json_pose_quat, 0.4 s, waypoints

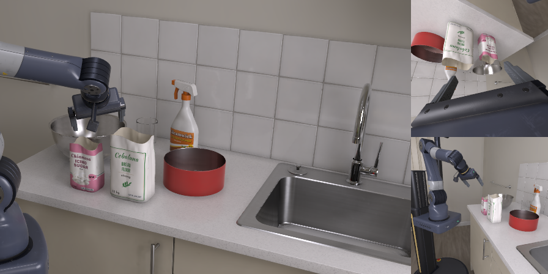R 333 90 276, 20 66 -72, -98 11 -17, 110. Camera -10 -1306 762, 40 85 -34, 91 -41 6
{"arm": {"position": [0.333, 0.090, 0.276], "rotation": [0.325, -0.640, 0.672, 0.185], "gripper": 0.110}}

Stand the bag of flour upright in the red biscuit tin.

{"arm": {"position": [0.354, 0.125, 0.268], "rotation": [0.201, -0.766, 0.608, 0.054]}}
